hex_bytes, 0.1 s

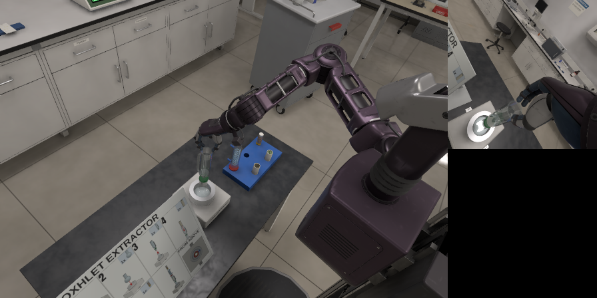R 28 660 576, 0 100 0, -96 0 27, 24, tips 13 21 104, 20 58 106, 5 57 106, -8 34 56, -18 33 50. Base. Camera 1709, 9 75 65, 99 -12 0

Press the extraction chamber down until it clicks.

800800828800800800B6C800800800800800800800800800800800800800800800800800800
